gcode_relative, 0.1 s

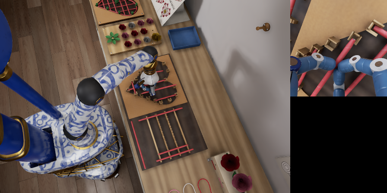R 461 99 50, -2 -32 -95, -1 95 -32, 3, tips 0 -14 132, 5 5 133, -7 5 132. Base. Camera 258 -270 1092, 15 31 -94, 95 -29 6

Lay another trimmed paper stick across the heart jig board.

G91 G1 X-0.2 Y0.2 Z-2.0 A0.0 B0.0 C0.0 S0.0
